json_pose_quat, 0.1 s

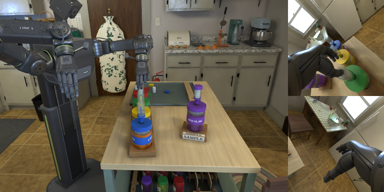R 478 -309 1185, 0 0 -100, 79 -62 0, 81, tips 13 -10 103, 18 89 104, 3 90 105, -11 90 102, -24 88 86. L 504 55 1084, 0 0 -100, -55 83 0, 34, tips 13 -16 105, 20 -63 105, 5 -63 105, -8 -34 55, -18 -33 50. Base. Camera 1059 -750 1447, -51 77 -39, 84 54 -2
{"right": {"position": [0.478, -0.309, 1.185], "rotation": [0.001, -0.899, -0.437, -0.002], "gripper": 0.081, "thumb": [0.013, -0.010, 0.103], "index": [0.018, 0.089, 0.104], "middle": [0.003, 0.090, 0.105], "ring": [-0.011, 0.090, 0.102], "little": [-0.024, 0.088, 0.086]}, "left": {"position": [0.504, 0.055, 1.084], "rotation": [0.000, 0.290, -0.957, 0.000], "gripper": 0.034, "thumb": [0.013, -0.016, 0.105], "index": [0.020, -0.063, 0.105], "middle": [0.005, -0.063, 0.105], "ring": [-0.008, -0.034, 0.055], "little": [-0.018, -0.033, 0.050]}, "base": [0.000, 0.000, 0.000]}

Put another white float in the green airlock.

{"left": {"position": [0.505, 0.055, 1.100], "ring": [-0.008, -0.034, 0.054]}}
